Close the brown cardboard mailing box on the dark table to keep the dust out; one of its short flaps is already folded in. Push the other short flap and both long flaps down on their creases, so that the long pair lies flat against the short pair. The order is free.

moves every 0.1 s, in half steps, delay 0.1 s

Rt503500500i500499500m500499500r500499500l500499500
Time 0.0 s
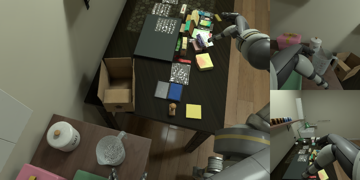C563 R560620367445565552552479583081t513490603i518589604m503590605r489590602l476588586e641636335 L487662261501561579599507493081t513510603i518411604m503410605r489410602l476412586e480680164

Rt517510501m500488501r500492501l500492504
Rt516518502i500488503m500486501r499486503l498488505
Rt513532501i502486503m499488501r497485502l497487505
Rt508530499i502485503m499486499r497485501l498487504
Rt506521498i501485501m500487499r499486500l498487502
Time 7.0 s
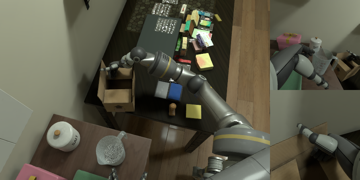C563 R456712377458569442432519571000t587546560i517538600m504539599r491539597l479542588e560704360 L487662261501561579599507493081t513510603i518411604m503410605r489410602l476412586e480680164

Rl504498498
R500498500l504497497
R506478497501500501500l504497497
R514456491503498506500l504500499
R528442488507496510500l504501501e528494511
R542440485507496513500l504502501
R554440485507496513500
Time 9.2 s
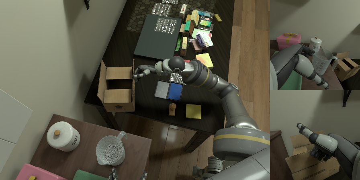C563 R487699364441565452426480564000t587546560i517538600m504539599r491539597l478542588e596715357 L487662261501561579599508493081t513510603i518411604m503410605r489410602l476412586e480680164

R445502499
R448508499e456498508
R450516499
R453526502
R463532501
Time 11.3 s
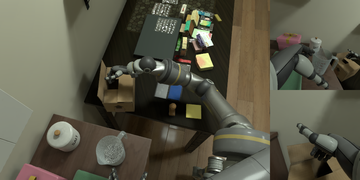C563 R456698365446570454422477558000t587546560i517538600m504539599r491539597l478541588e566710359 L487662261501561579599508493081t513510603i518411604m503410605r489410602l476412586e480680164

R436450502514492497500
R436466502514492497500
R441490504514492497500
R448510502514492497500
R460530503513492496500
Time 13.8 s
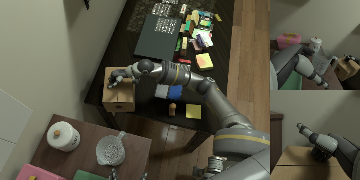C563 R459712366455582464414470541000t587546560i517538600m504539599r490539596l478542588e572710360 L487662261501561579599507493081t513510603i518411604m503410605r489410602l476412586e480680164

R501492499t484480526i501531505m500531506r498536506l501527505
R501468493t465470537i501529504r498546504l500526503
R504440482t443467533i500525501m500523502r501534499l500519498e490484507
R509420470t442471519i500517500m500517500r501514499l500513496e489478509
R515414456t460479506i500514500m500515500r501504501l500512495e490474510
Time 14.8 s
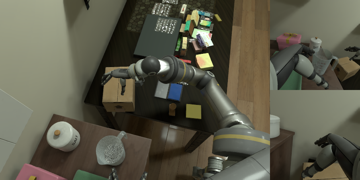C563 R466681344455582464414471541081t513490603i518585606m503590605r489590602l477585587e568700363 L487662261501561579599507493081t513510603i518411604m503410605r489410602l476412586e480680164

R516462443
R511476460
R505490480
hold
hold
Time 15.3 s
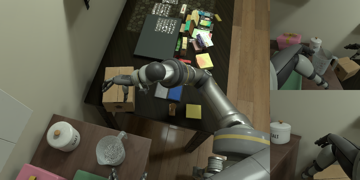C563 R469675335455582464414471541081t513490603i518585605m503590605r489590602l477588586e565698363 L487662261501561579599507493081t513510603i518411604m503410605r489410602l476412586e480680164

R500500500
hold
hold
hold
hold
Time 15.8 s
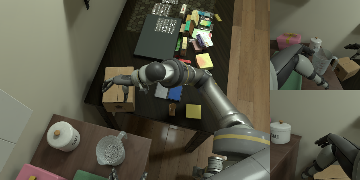C563 R469675335455582464414471541081t513490603i518586605m503590605r489590602l477588586e565698363 L487662261501561579599507493081t513510603i518411604m503410605r489410602l476412586e480680164

hold
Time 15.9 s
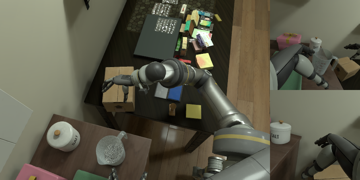C563 R469675335455582464414471541081t513490603i518586605m503590605r489590602l477588586e565698363 L487662261501561579599507493081t513510603i518411604m503410605r489410602l476412586e480680164

hold
hold
hold
hold
hold
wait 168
done
